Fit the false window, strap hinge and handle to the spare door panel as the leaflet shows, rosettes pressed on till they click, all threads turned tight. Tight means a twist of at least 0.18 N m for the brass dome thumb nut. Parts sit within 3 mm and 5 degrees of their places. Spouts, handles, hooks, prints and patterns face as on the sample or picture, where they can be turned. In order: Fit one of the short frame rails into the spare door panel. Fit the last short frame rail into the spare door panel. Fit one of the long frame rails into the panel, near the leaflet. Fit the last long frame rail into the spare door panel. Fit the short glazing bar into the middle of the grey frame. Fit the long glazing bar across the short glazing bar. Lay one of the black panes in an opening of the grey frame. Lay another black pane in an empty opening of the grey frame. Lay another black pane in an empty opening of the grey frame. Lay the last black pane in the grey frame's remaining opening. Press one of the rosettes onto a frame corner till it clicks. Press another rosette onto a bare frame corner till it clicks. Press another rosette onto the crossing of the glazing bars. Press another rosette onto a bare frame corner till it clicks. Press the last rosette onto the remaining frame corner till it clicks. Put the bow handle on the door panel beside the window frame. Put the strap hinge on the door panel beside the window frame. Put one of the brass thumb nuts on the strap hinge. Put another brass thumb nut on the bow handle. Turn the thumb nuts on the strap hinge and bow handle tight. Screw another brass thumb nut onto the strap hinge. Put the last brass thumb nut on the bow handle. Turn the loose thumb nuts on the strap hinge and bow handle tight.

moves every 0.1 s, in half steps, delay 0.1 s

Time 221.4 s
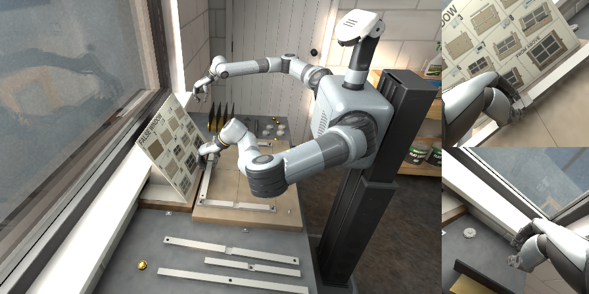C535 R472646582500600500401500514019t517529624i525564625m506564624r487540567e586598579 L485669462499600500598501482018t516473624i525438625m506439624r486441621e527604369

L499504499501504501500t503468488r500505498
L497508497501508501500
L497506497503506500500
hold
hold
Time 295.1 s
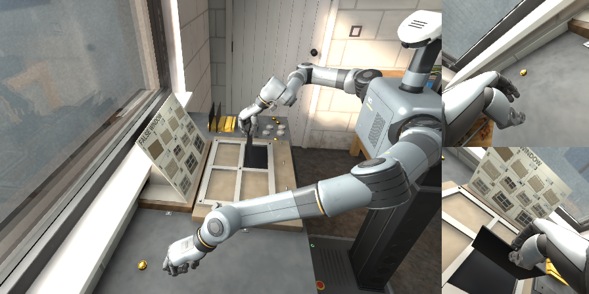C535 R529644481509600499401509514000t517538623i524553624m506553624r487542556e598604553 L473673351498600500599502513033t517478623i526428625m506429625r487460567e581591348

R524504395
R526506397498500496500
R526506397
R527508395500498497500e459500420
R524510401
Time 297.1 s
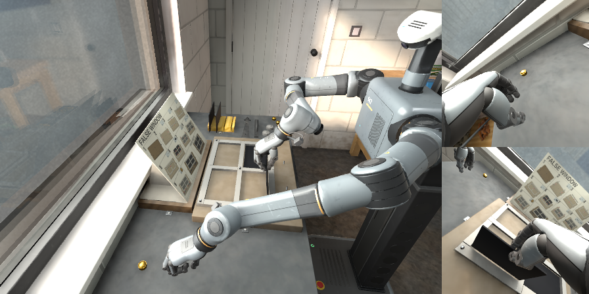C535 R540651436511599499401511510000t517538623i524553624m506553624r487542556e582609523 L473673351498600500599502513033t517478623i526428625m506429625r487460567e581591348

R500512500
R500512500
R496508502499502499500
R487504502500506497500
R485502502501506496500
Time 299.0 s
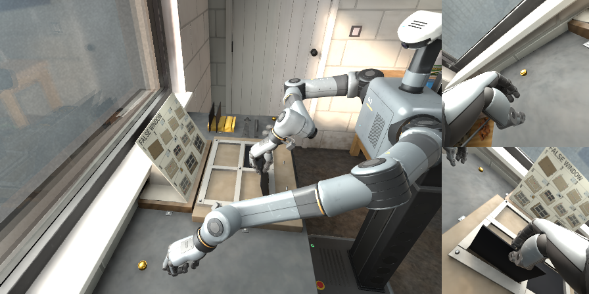C535 R536654437514599499402514514000t517537623i524554625m506554625r487542556e582610521 L473673351498600500599502513033t517478623i526428625m506429625r487460567e581591348

Rt500498500i500502500
Rt500498500i500503500m500503500
R500500500t500492500i501509500m500510500r500499504
Rt500486500i501514500m500515500r500498506
Rt500482500i502516500m500518500r500499508
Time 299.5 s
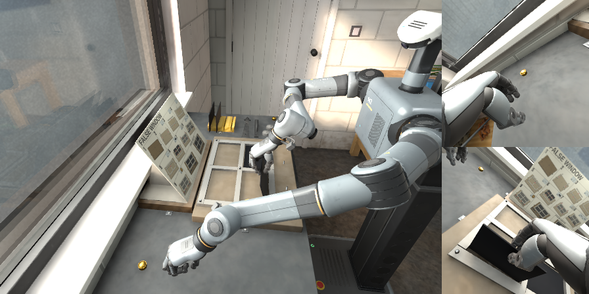C535 R536655437514599499402514514013t517532623i525561625m506561625r487541558e582610521 L473673351498600500599502513033t517478623i526428625m506429625r487460567e581591348

Rt500483500i502516500m500516500
Rt500490500r500500504
hold
hold
Rr500500501
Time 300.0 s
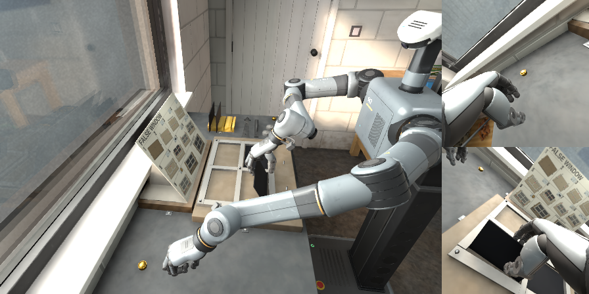C535 R536655437514599499402514514050t517513623i527580625m506580625r487540566e582610521 L473673351498600500599502513033t517478623i526428625m506429625r487460567e581591348

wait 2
R499500501
R494504500
R490508502
R487510502
R485512502
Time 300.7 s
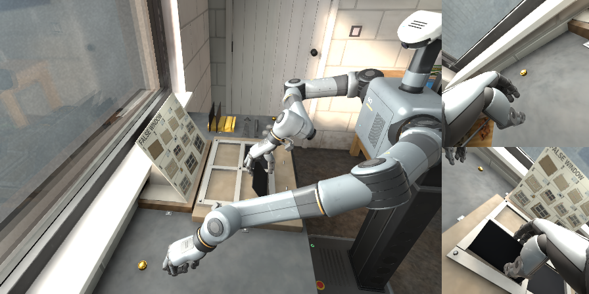C535 R535656437514599499402514514050t516513623i527580625m506580625r487540567e582611521 L473673351498600500599502513033t517478623i526428625m506429625r487460567e581591348

R485514502
R486518504
R486520504e500500500
R485520502
R486522501
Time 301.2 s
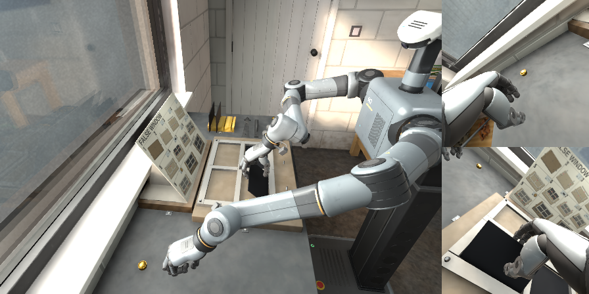C535 R530661438514599499402514514050t516513623i527580625m506580625r487540567e582612520 L473673351498600500599502513033t517478623i526428625m506429625r487460567e581591348

R487524502
R490524502
R490522502
R490520502
R490516502
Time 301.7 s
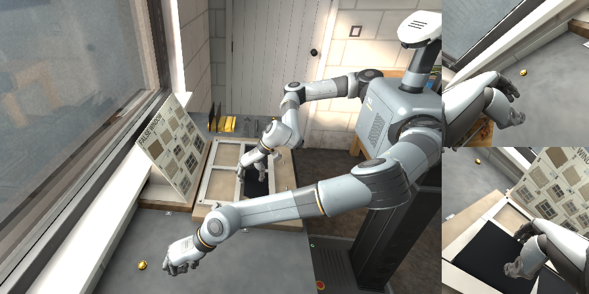C535 R527667438514599499402514514051t516513623i527580625m506580625r487540567e582614519 L473673351498600500599502513033t517478623i526428625m506429625r487460567e581591348

R493514502
R497510500
hold
R500500500
R496498502
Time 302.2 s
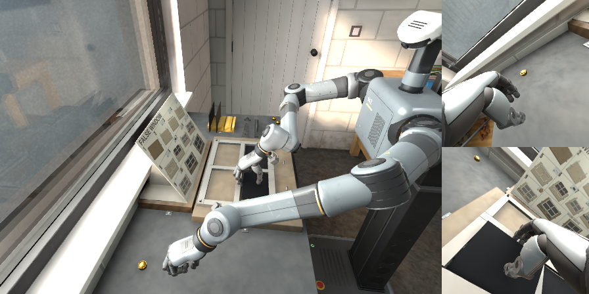C535 R526670438514599499402514514051t516513623i527580625m506580625r487540567e582615518 L473673351498600500599502513033t517478623i526428625m506429625r487460567e581591348

R493498502
R490498502
R489500501
R489500501
R490500502
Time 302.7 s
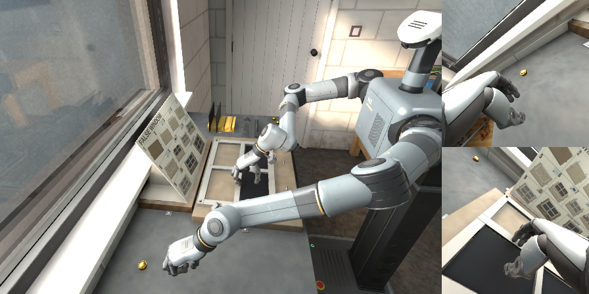C535 R523670439514599499402514514050t516513623i527580625m506580625r487540567e582615518 L473673351498600500599502513033t517478623i526428625m506429625r487460567e581591348

R489500503
R490500502
hold
hold
hold
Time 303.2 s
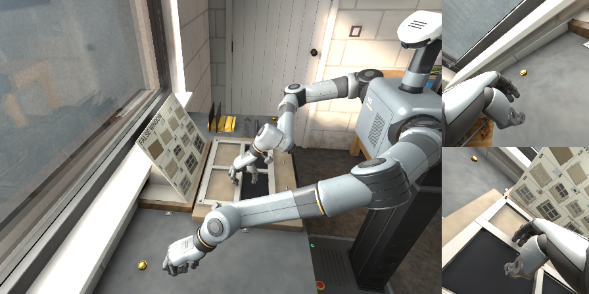C535 R521670439514599499402514514050t516513623i527580625m506580625r487540567e582615517 L473673351498600500599502513033t517478623i526428625m506429625r487460567e581591348

R501484501t500506500i499494500m500494500
R499470507t500512500i499489500m500488500
R495466530t500512500i499488500m500488500e502476528
R490466559500500503500t500511500i499489500
R486472584t500504500i499494500m500494500
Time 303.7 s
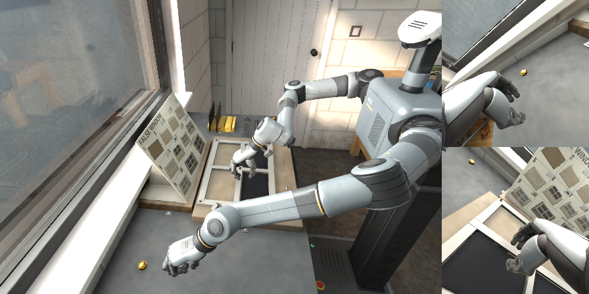C535 R520663446513599499402513514026t517525623i525567625m506568625r487540567e582611523 L473673351498600500599502513033t517478623i526428625m506429625r487460567e581591348

R483478600500500503500t500502500
R482482604m500499500
R482484604500500503500t501504499i500497499m500498499r500500499
R482484604t500501500i500499500m500499500r500499500e535484563
R483486603500500503500t500503499i500498499m500498499r500500499e537480560
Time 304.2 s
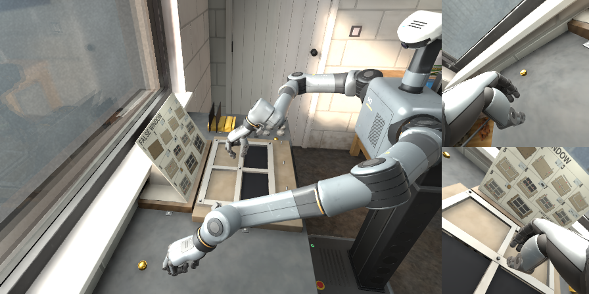C535 R515658474510599499402510514018t517529623i525563624m506564624r487540566e591608543 L473673351498600500599502513033t517478623i526428625m506429625r487460567e581591348

R482488604502500504500t501508498i500496499m500495498r500500498e538480556
R482488604t500500501i500501500m500499500r500501500
R482486604500500503500t500504500i500499500m500498500r500500499
R482488604500500503500t499496501i500503501m500503501r500500502
R482490604
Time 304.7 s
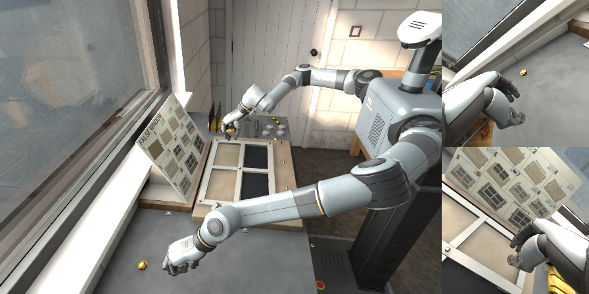C535 R510654503507600499401507514013t517532623i525562624m506561624r487540565e602604557 L473673351498600500599502513033t517478623i526428625m506429625r487460567e581591348

R482490604500500503500
R482490604502500504500e533484527
R482490604502500504500e527484521
R482490604e525488517
R483492606500502503500e519490515
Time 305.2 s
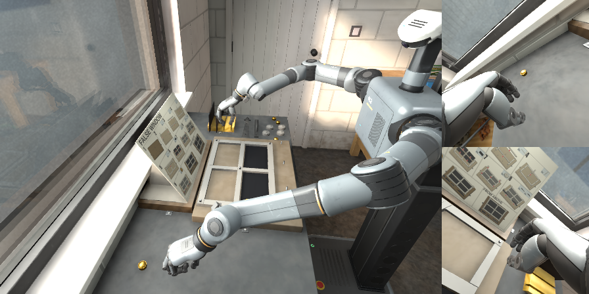C535 R505652532505600500401505514018t516529623i525564625m506564624r487540567e611601564 L473673351498600500599502513033t517478623i526428625m506429625r487460567e581590348

R482492604502500504500e515492511
R482492604502500504500e515494508
R482494604e506494503
R482496604502500504500
R482498604502500504500
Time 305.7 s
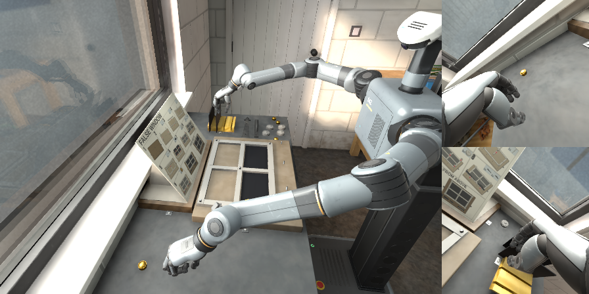C535 R500650561502600501401502514018t516529623i525564625m506564624r487540567e613599565 L473673351498600500599502513033t517478623i526428625m506429625r487460567e581591348

R483502600500500503500
R486506579500500503500
R490508553
R496506529
hold
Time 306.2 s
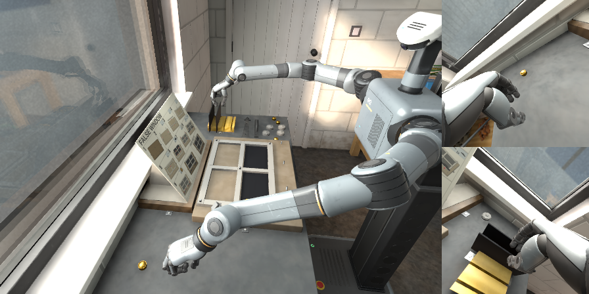C535 R496652580500600500401500514018t516529623i525564625m506564624r487540567e609601562 L473673351498600500599502513033t517478623i526428625m506429625r487460567e581591348

R500498500501502501500
hold
hold
hold
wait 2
R500510497500498500500e499494499
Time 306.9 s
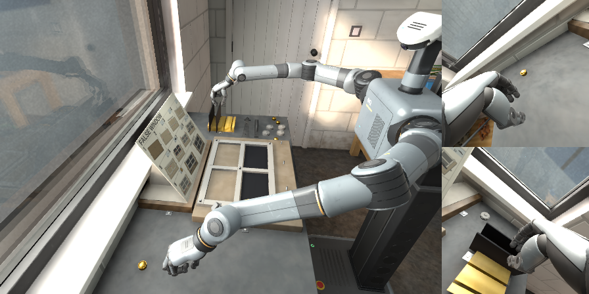C535 R496651580500600501401500515018t516529623i525564625m506564624r487540567e609601562 L473673351498600500599502513033t517478623i526428625m506429625r487460567e581591348

R498522496e496504496
R497534497e497512495
R499540499
R500528500
R501518501
